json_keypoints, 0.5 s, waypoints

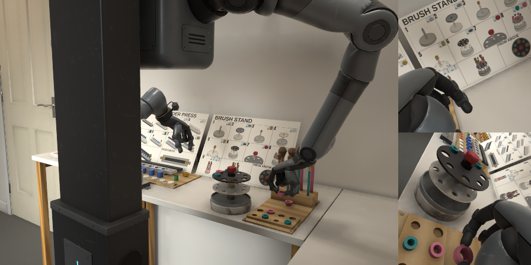R 436 -186 880, 1 3 -100, 28 96 3, 9, tips 17 28 108, 25 63 109, 6 44 65, -13 42 59. L 417 209 976, 0 -26 -97, -99 -10 2, 20, tips 17 -21 123, 26 -71 124, 6 -44 75, -13 -40 67. Base. Camera -528 -605 1250, 77 61 -17, 62 -78 1
{"right": {"points": [435.5, -189.6, 999.8, 432.4, -199.6, 879.4, 440.6, -171.8, 880.4], "thumb": [16.9, 27.8, 107.5], "index": [25.4, 62.6, 109.1], "middle": [5.6, 44.1, 65.4], "ring": [-13.4, 41.7, 58.8]}, "left": {"points": [416.5, 240.1, 1091.5, 396.9, 207.1, 976.1, 436.8, 211.1, 975.1], "thumb": [17.2, -20.8, 123.3], "index": [25.7, -71.0, 124.4], "middle": [5.6, -44.0, 74.8], "ring": [-13.1, -40.2, 66.8]}, "base": [0.0, 0.0, 0.000]}

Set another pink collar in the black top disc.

{"right": {"points": [448.0, -105.1, 1058.2, 445.1, -113.1, 937.8, 452.1, -88.9, 938.7], "thumb": [17.6, 30.0, 106.5], "index": [25.4, 58.8, 107.6], "middle": [5.6, 44.9, 64.9], "ring": [-13.3, 41.5, 59.0]}, "left": {"points": [416.8, 240.2, 1091.3, 397.1, 207.1, 975.9, 437.1, 211.2, 974.9], "thumb": [17.1, -20.1, 123.1], "index": [25.5, -70.4, 124.3], "middle": [5.6, -44.0, 74.0], "ring": [-13.1, -40.2, 66.9]}, "base": [0.0, 0.0, -0.001]}
